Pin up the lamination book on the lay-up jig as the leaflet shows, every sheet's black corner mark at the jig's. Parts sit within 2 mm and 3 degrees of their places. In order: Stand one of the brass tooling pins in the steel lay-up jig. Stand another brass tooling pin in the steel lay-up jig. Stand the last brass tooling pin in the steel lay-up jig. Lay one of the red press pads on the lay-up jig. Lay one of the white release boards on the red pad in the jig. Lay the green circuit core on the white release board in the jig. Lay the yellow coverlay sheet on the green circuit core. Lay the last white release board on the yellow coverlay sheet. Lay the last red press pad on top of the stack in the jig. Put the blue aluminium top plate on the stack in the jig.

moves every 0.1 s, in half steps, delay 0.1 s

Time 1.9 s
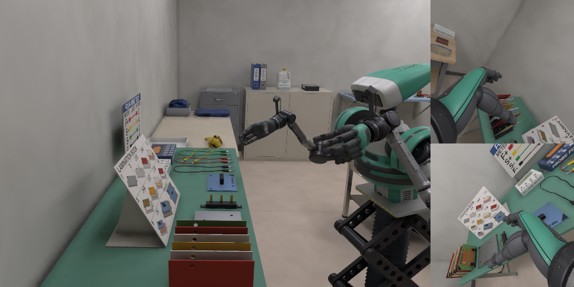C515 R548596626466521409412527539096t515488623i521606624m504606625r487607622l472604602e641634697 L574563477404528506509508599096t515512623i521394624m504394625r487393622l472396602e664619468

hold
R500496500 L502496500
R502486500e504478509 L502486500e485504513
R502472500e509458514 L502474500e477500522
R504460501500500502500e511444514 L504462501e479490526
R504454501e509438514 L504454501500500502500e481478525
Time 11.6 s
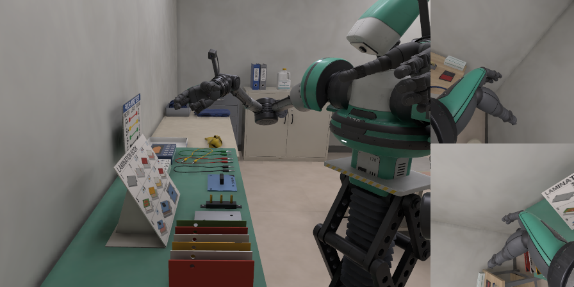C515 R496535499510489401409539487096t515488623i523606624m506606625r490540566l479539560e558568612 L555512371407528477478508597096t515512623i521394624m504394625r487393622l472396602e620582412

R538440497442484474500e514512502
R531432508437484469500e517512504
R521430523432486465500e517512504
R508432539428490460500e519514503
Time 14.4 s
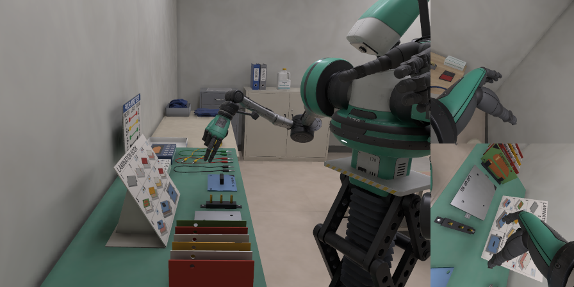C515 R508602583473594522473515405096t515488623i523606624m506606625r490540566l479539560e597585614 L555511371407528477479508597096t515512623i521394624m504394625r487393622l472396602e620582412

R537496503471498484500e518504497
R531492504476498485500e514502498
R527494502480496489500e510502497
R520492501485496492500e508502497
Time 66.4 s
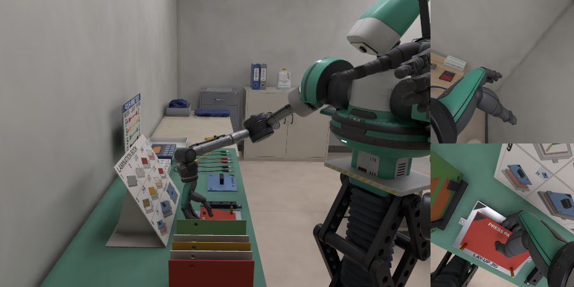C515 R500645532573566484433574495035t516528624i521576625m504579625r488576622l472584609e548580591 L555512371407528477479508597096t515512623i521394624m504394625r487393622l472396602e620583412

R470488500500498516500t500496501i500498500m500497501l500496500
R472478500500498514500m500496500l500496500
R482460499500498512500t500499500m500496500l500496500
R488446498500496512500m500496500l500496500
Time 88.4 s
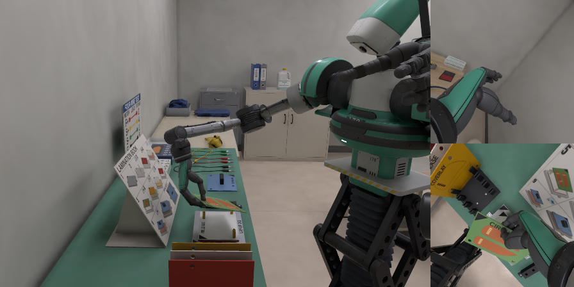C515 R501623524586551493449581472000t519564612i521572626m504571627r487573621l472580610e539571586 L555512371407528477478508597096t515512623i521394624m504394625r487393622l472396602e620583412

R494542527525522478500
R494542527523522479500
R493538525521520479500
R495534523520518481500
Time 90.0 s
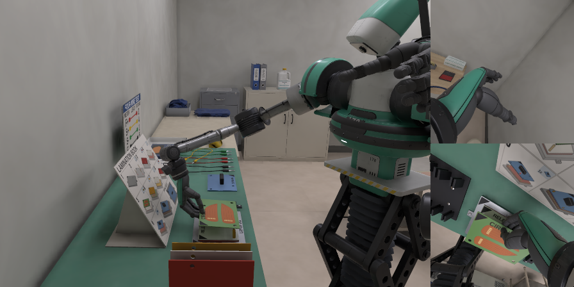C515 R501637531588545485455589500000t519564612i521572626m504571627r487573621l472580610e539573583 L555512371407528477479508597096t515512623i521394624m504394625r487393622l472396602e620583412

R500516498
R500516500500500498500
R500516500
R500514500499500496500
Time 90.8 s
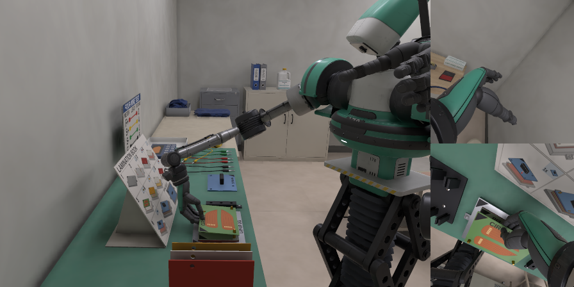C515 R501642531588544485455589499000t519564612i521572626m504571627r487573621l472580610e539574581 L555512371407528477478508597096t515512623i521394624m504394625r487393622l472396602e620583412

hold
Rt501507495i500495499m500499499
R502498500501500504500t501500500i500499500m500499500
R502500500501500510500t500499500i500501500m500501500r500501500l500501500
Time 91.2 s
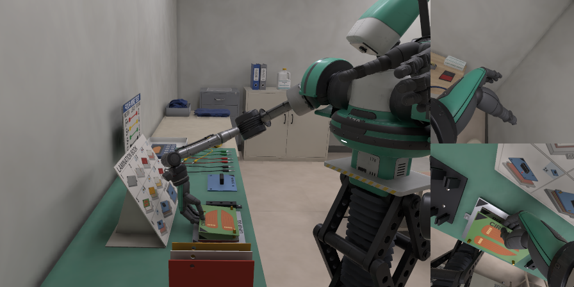C515 R501642531588545485454589500000t519564612i521573626m504572627r487573621l472580610e539574582 L555512371407528477478508597096t515512623i521394624m504394625r487393622l472396602e620583412

R504502501500500514500t500498500i500501500m500501500r500502500l500502500
R507502503501500520500t500498500i500502500m500502500r500503500l500503500
R504502501500500526500t500497501i500502500m500502500r500503500l500503500
R498500498500500526500t498480507i500505499m500504499r500506500l500506500
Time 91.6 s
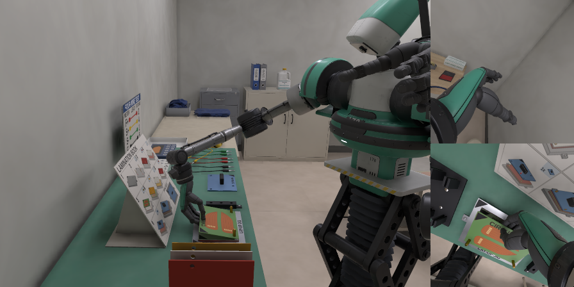C515 R502643531582555485445583500000t519561612i521576626m504574627r486576621l472583610e541574587 L555512371407528477479508597096t515512623i521394624m504394625r487393622l472396602e620583412

R488500500499500522500t497472510m500502499r501504500l500504500
R478500499499500520500t497472509m500500499r501501500l501501499
R472496500501500518500t498480505r501497501l500501499
R472484500500500516500t499488502i500499500m500498499r500496501l500499499
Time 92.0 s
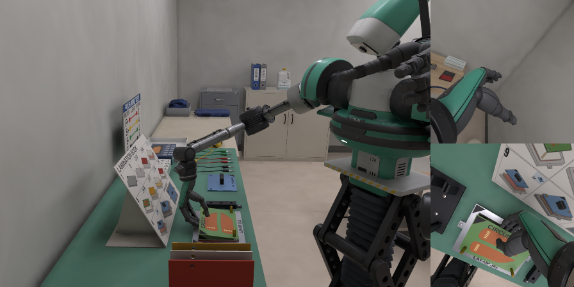C515 R497644531571569485431572499034t516530623i521580625m504577626r487579621l472587609e544573593 L555512371407528477478508597096t515512623i521394624m504394625r487393622l472396602e620583412

R476470499500500514500i500497500m500498499r500496500l500497500
R484454498498498512500t500496501i500495500m500498500r500496500l500495500
R491442495498496512500i500495500m500497500r500496500l500494500
R498446486494486513500i500495500m500497500r500497500l500494500
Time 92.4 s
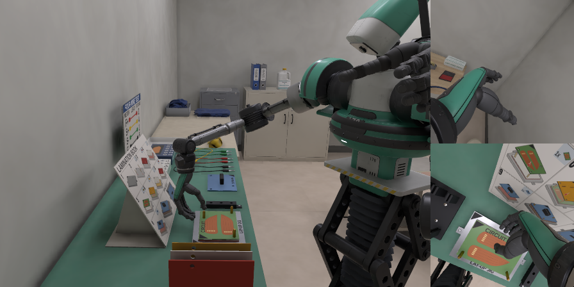C515 R493637531565574485425566498037t515523624i521576625m504574625r488574622l472583609e543571594 L555512371407528477479508597096t515512623i521394624m504394625r487393622l472396602e620583412

R505456475490476514500i500496500r500498500l500495500
R508464469488470512500l500496500
R507466465488468512500l500496500
R509468460486466512500
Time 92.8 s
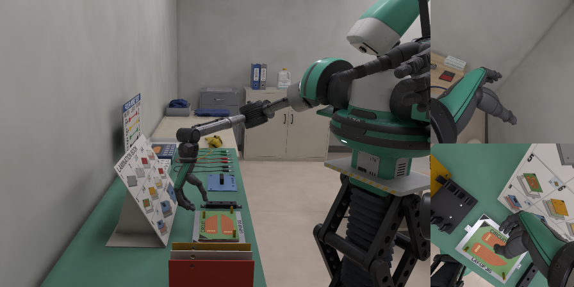C515 R494628526560579491421558481035t515522625i521572625m504572625r488572622l472576609e544568597 L555512371407528477478508597096t515512623i521394624m504394625r487393622l472396602e620583412

R512468456486464512500
R515472445485466510500
R517472433485466510500
R519474423486466512500
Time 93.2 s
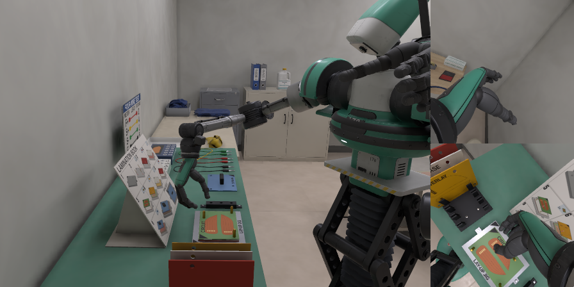C515 R497621514554584497425547453035t515522625i521572625m504572625r488572622l472574609e542569594 L555512371407528477478508597096t515512623i521394624m504394625r487393622l472396602e620583412

R521474418486466512500e485506466
R521476418486466512500
R519478421486466512500
R521486420486466512500
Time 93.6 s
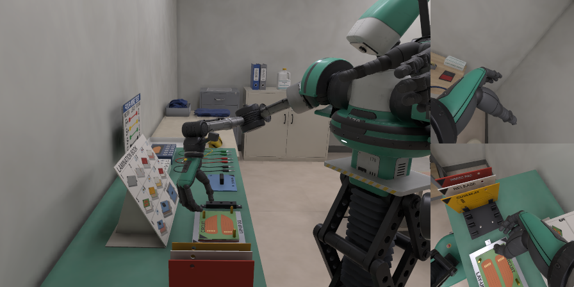C515 R500617499548588501435536433034t515522625i521572625m504572625r488572622l472574609e539570588 L555512371407528477478508597096t515512623i521394624m504394625r487393622l472396602e620583412

R521492420486466512500
R519496421486466512500
R519498421486466512500
R521498420486466512500
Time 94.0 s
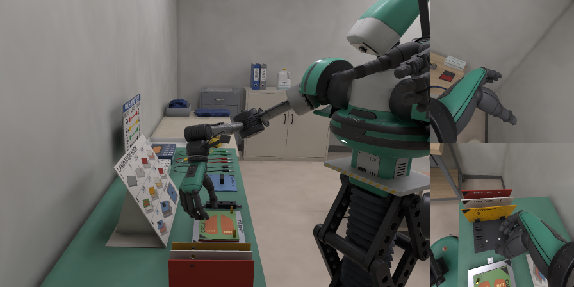C515 R504616481539592503454522414034t515522625i521572625m504572625r488572622l472574609e537574574 L555512371407528477478508597096t515512623i521394624m504394625r487393622l472396602e620583412

R521498422486468514500
R519502433486468514500
R514504443486466512500
R511506460484466512500
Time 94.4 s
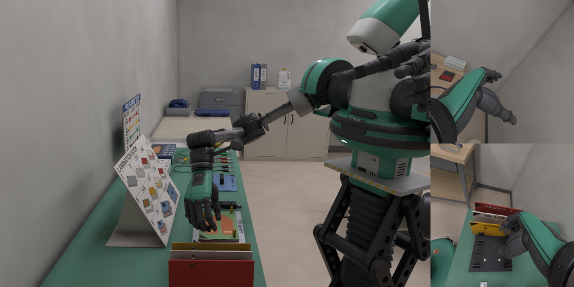C515 R508616466529596502475509404034t515522625i521572625m504572625r488572622l472574609e536575564 L555512371407528477478508597096t515512623i521394624m504394625r487393622l472396602e620583412

R508508473484466512500
R507508481486468512500
R506506483489474510500
R505504489493484505500
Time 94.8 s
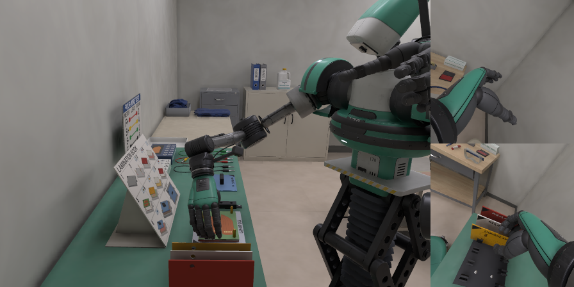C515 R509618461522598498496498400034t515522625i521572625m504572625r488572622l472574609e537577560 L555512371407528477478508597096t515512623i521394624m504394625r487393622l472396602e620583412

R501502494496492503500
R500500500
hold
R500500502
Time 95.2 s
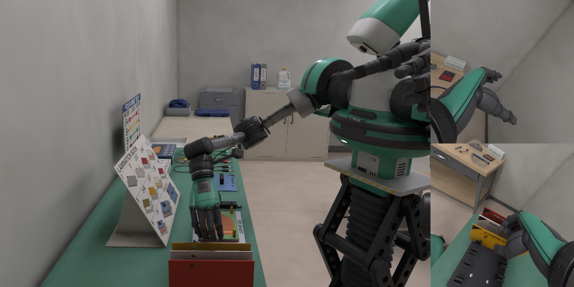C515 R509618460521598497500497400034t515522625i521572625m504572625r488572622l472574609e537577559 L555512371407528477478508597096t515512623i521394624m504394625r487393622l472396602e620583412

hold
R500502500t500503500i500498500m500498500r500497500l500497500
R500510498502500500500i500499500m500499500r500496500l500496500
R499522496t501512497i500495499m500497499r500497500
R499532496502500500500t500502500i500497500m500497500
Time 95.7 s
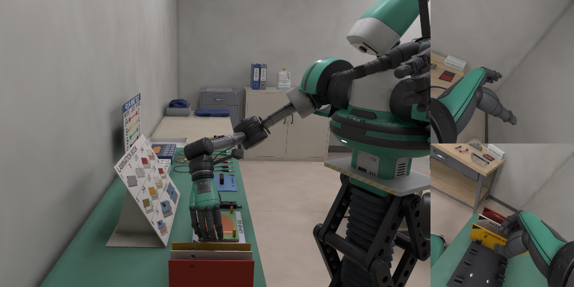C515 R509620460521598498500497400030t515525624i521570625m504570625r488569622l472571609e538577558 L555512371407528477478508597096t515512623i521394624m504394625r487393622l472396602e620583412

R500540498502500500500t500507499i500497500m500498500
R500536502t499496501i500501501
R501526506i500500501
R501512506
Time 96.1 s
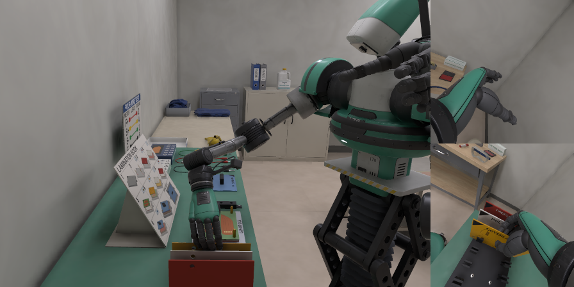C515 R509626460521598499500499400022t515531624i521567625m504568625r488568622l472570609e539579557 L555512371407528477478508597096t515512623i521394624m504394625r487393622l472396602e620583412

R501504504
hold
hold
Rt501512500i500497499m500502500r500505500l501508500
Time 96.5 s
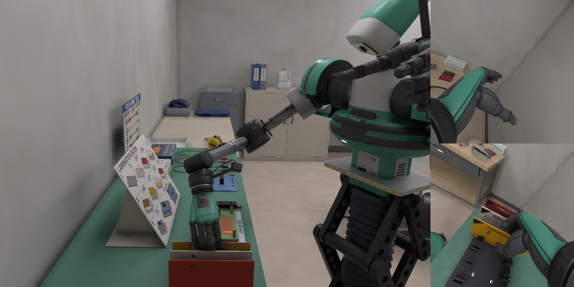C515 R509628461521598498500498400026t515527624i521567626m504568625r488568622l472570609e539580557 L555512371407528477478508597096t515512623i521394624m504394625r487393622l472396602e620583412

Rt504523493
Rt504526491i500498500l501507500
Rt505524488l500504500
Rt503518491
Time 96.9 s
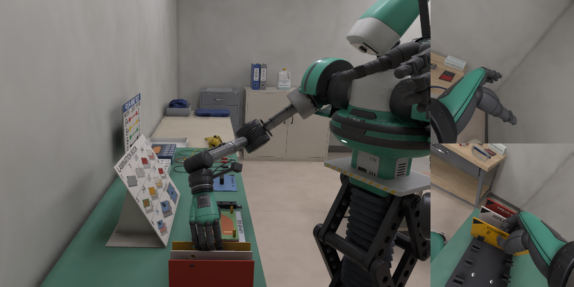C515 R509628461521598498500498400005t518547619i521565625m504570625r488573622l473578609e539580557 L555512371407528477478508597096t515512623i521394624m504394625r487393622l472396602e620583412

Rt503517490
Rt503517489i501493498
Rt502518487i501491498m500499501
Rt502518487i500489498
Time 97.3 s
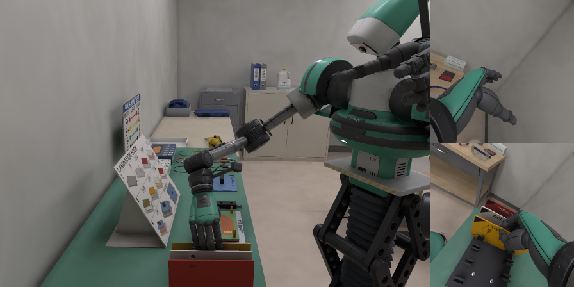C515 R509628461521598498500498400000t520558615i521570626m504571625r488573622l473580609e539580557 L555512371407528477479508597096t515512623i521394624m504394625r487393622l472396602e620583412

Rm500497501
Rm500495499
hold
hold
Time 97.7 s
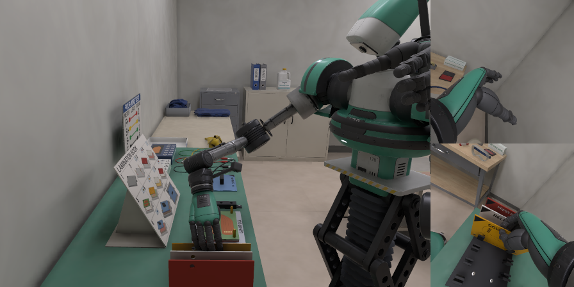C515 R509628461521598498500498400000t520559615i522570627m504571626r488573622l473580609e539580558 L555512372407528477479508597096t515512623i521394624m504394625r487393622l472396602e620583412

hold
R502492498m500498498
R502486498498500500500m501499498
R502474498494500501500e496492513
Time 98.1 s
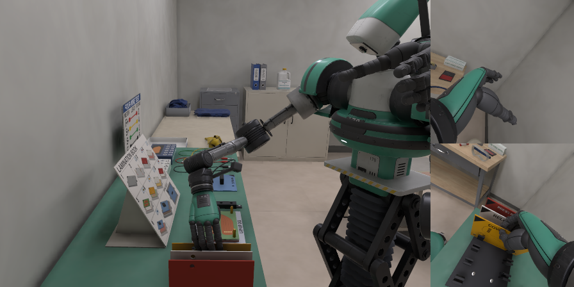C515 R509628461521598498500498400000t520559614i522570627m504572626r488573622l473580609e539580558 L555512371407528477478508597096t515512623i521394624m504394625r487393622l472396602e620583412

R502460498488502500500m501496497
R504448501476504499500m500494498
R505444505467508499500m499493499
R502446516471510498500
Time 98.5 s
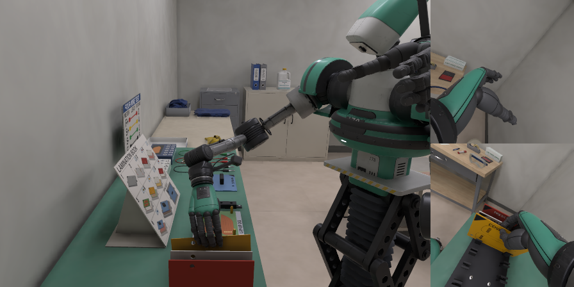C515 R509621461521597489498489401000t519561614i522571627m505572624r488573622l473580609e539579562 L555512371407528477478508597096t515512623i521394624m504394625r487393622l472396602e620582412

R499450522481512495500
R495456537498516488500
R493462548514520482500
R489466550521522479500
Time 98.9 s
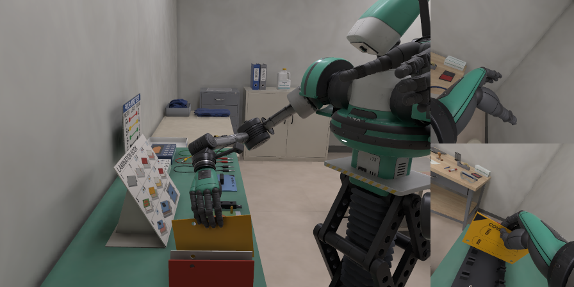C515 R509610466524594475486478403000t519562613i522570627m504571625r488573622l473580609e541579574 L555512371407528477479508597096t515512623i521394624m504394625r487393622l472396602e620583412

R491470548525522476500
R492476546525524476500
R492480546523524479500
R492490546523522477500
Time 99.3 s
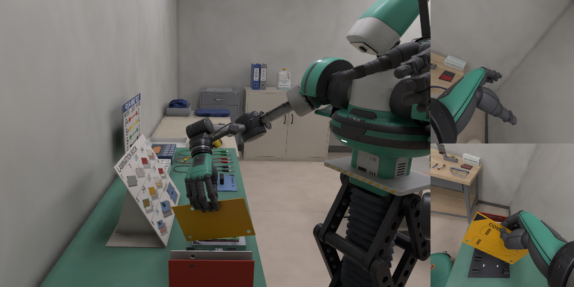C515 R507605477536592486468498405000t519562613i522570627m504571625r488573622l473580609e538574579 L555512371407528477479508597096t515512623i521394624m504394625r487393622l472396602e620583412

R490498546523522477500
R492506544523522477500
R490508544523522479500
R490508544523522479500
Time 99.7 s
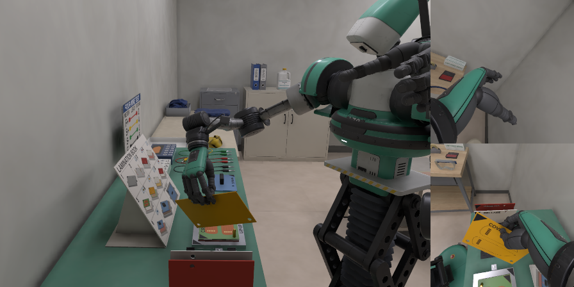C515 R506604486549587493454519413000t519562613i522570627m504571625r488573622l473580609e538571581 L555512371407528477479508597096t515512623i521394624m504394625r487393622l472396602e620583412

R492508546523522479500
R492514546523524477500
R492518546523524477500
R490526546523522479500
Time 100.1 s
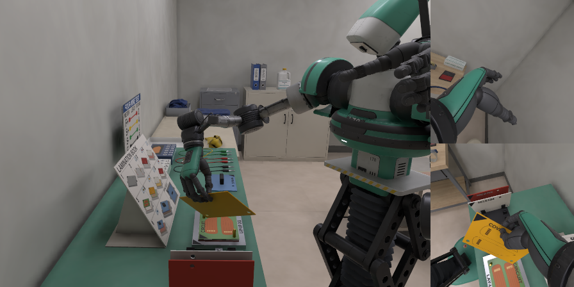C515 R505607496562579498446540426000t519562613i522570627m504571625r488573622l473580609e537569583 L555512371407528477479508597096t515512623i521394624m504394625r487393622l472396602e620583412

R490530546523522479500e497490507
R492534546523522477500
R492534546523522477500
R493536548523522479500
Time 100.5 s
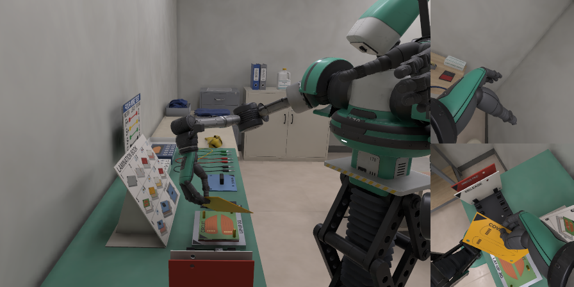C515 R503612504572569499443558442000t519562613i522570627m504571625r488573622l473580609e537568584 L555512371407528477478508597096t515512623i521394624m504394625r487393622l472396602e620583412

R493536548523522479500
R493538548523522479500
R492540546523522479500
R492542546523522479500
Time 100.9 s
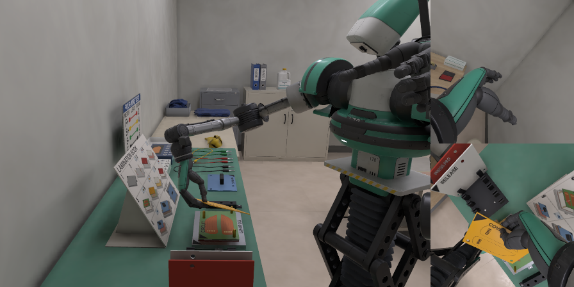C515 R502620515583556496447577465000t519562613i522570627m504571625r488573622l473580609e537569583 L555512371407528477478508597096t515512623i521394624m504394625r487393622l472396602e620583412

R493542548523524477500
R493542549523524477500
R495542547523522479500
R494538543522520481500
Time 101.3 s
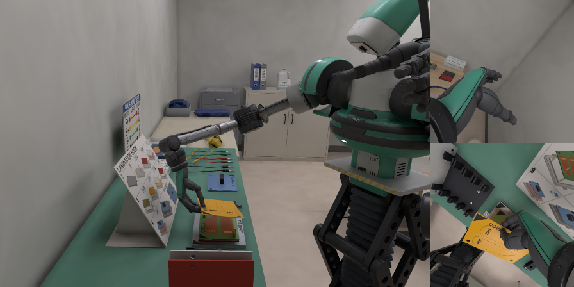C515 R501629525590542490456589487000t519562613i522570627m504571625r488573622l473580609e537570580 L555512371407528477478508597096t515512623i521394624m504394625r487393622l472396602e620583412

R495534537518518483500
R497522525512510488500
R500510512505504495500
hold
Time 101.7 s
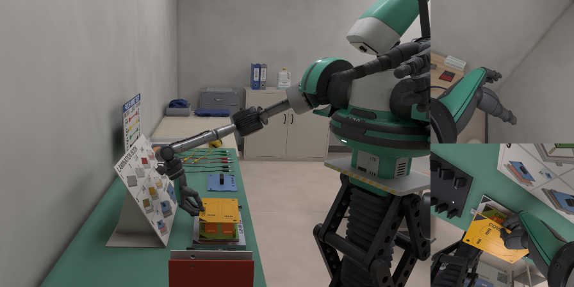C515 R500634531593534485466594501000t519562613i522570627m504571625r488573622l473580609e536571576 L555512371407528477478508597096t515512623i521394624m504394625r487393622l472396602e620583412

hold
R500498500
R500498500502500500500
hold
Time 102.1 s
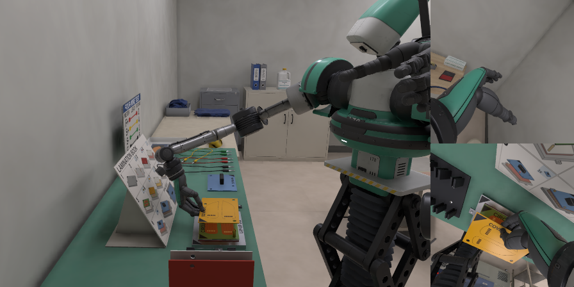C515 R500635531593534484465594501000t519562613i522570627m504571625r488573622l473580609e536571577 L555512371407528477478508597096t515512623i521394624m504394625r487393622l472396602e620583412

hold
R500502500501498504500
R502506500501496510500
R504510499502496514500
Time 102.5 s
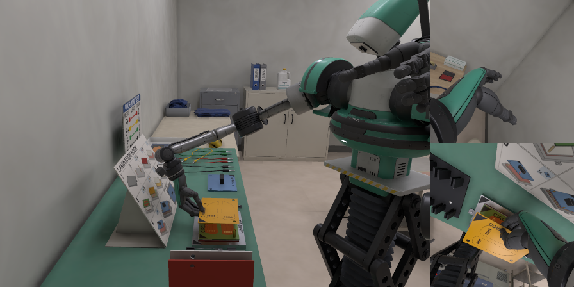C515 R500635531592536485464593502000t519562613i522570627m504571625r488573622l473580609e536571577 L555512371407528477478508597096t515512623i521394624m504394625r487393622l472396602e620583412

R504512499502494516500
R502514500502496512500
R502514500501498506500
R500514500
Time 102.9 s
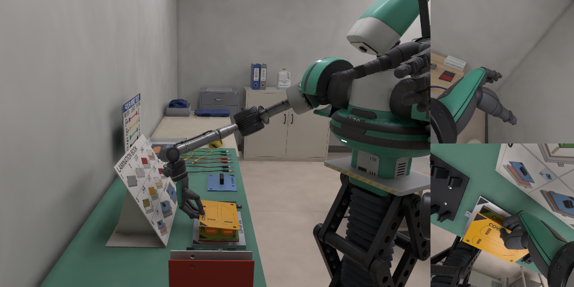C515 R500638531589545489455589502000t519562613i522570627m504571625r488573622l473580609e538572581 L555512371407528477478508597096t515512623i521394624m504394625r487393622l472396602e620583412

R500516500
R500516500
R502514500500500502500
R500508500
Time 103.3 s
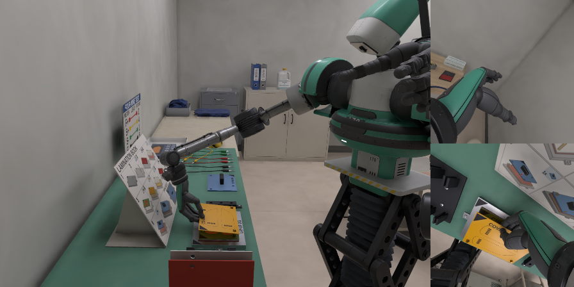C515 R500641531589545489455589502000t519562613i522570627m504571625r488573622l473580609e538573580 L555512371407528477478508597096t515512623i521394624m504394625r487393622l472396602e620583412

R500504500
hold
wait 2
Rt501507495i500494499m500499500
R502498502501500504500t499500500i500499500m500499500
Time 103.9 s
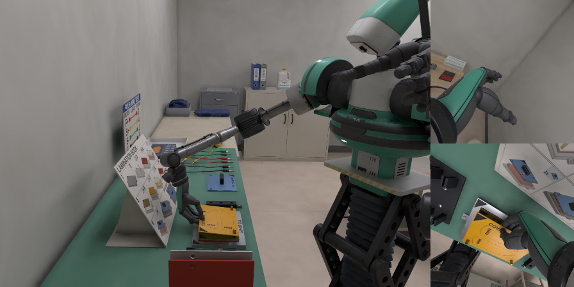C515 R500642531588546489454589502000t519562613i522570627m504571625r488573622l473580609e538573579 L555512371407528477478508597096t515512623i521394624m504394625r487393622l472396602e620583412

R502500502501500510500t500499500i500501500m500501500r500501500l500501500
R504500501500500514500t500498500i500501500m500501500r500502500l500502500
R504500501499500520500t500498500i500502500m500502500r500503500l500503500
R504500499499500524500t500498500i500502499m500503499r500504500l500504500
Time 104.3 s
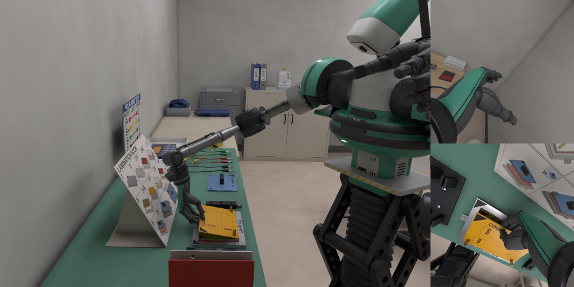C515 R501643531585551489449586502000t519560613i522572627m504572626r487574622l473581609e539573583 L555512371407528477478508597096t515512623i521394624m504394625r487393622l472396602e620583412

R496498499499500524500t498480507i499504499m500508500r500506500l501504500
R486498500499500522500t497473509i499502498m500509499r500504500l500502500
R476498501501500518500t497473508i499500499m500503500r500501500e500488512
R472496500500500516500t498482505i499498499m500498500r500497500l500499500
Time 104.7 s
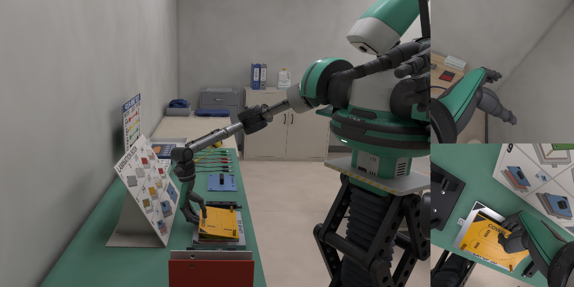C515 R499643531575565489435576501020t517543619i521576626m503579625r487580622l473586609e542572591 L555512371407528477479508597096t515512623i521394624m504394625r487393622l472396602e620583412

R472480500500500516500t499489502i499497499m500495500r500496500l500497500
R478464499500500514500t499494501i500497500m500495500r500495500l500496500
R485448496498498512500t500496500i501497500m500495500r500496500l500496500
R493444493496494513500m500495500r500496500l500496500
